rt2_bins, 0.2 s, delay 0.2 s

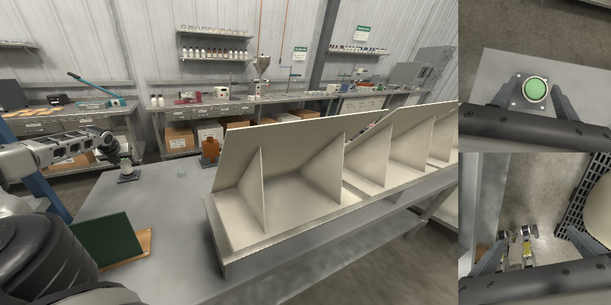R 400 -266 305, 0 0 -100, 0 -100 0, 110. L 294 793 84, 33 48 -81, 82 -57 0, 60. Base. Camera 112 56 445, 70 54 -47, 61 -79 0

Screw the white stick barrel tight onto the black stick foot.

0 128 128 128 128 128 128 0 128 128 127 128 128 191 115 128 128 128
